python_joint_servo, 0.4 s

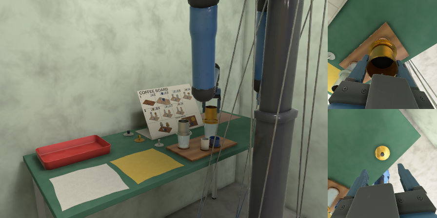R joints 63 -9 116 0 -107 -23, 215 -481 178, 0 0 -100, -65 -76 0, 76. L joints -54 4 102 0 -107 4, 301 -91 178, 0 0 -100, -77 -64 0, 68. Torso joints 842. Base. Camera -635 949 552, 77 -59 -26, -61 -79 -1
right.servo_j([1.099, -0.148, 2.022, -0.002, -1.870, -0.397])
right.gripper.move(0.076)
left.servo_j([-0.945, 0.073, 1.786, 0.004, -1.862, 0.068])
left.gripper.move(0.068)
torso.move(0.842)
base.move(0.000, 0.000, 0.000)

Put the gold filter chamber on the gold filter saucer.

left.servo_j([-0.945, 0.069, 1.763, 0.003, -1.835, 0.068])
left.gripper.move(0.062)
